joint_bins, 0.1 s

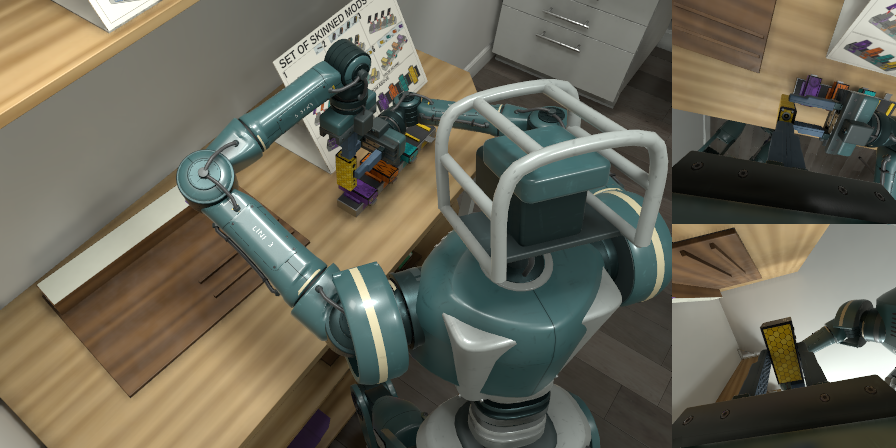R joints 81 12 -94 62 -2 75 81, 438 111 983, -58 82 0, -82 -58 0, 37. L joints 113 33 -87 100 -69 101 103, 423 118 1045, 0 0 -100, 57 -82 0, 0. Torso joints 308. Base. Camera -337 350 1876, 58 -15 -80, -29 -96 -3

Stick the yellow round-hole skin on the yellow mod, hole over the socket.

128 128 128 128 128 128 128 0 127 128 128 129 127 127 128 10 128 128 128 128
